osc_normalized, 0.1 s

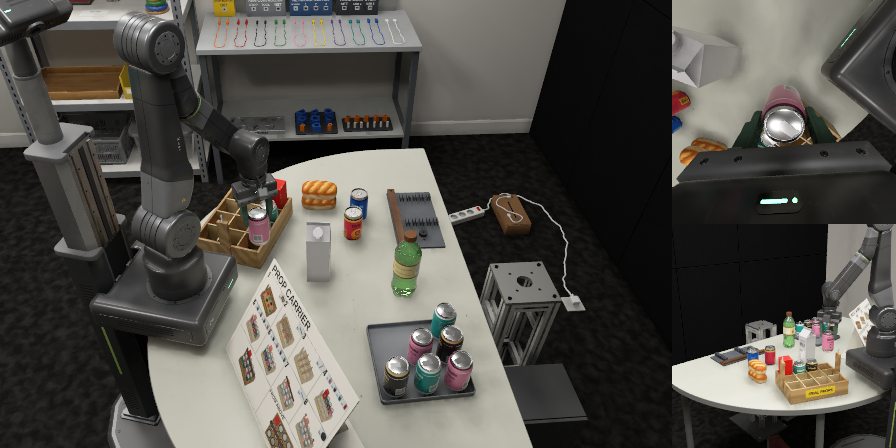R 207 206 209, 1 0 -100, -77 -64 0, 57. Base. Camera 649 -879 1184, -15 74 -65, 98 22 2

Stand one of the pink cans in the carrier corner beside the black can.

[-0.078, 0.079, 0.003, 0.000, 0.000, 0.000, 0.15, 0.000, 0.000, 0.000]
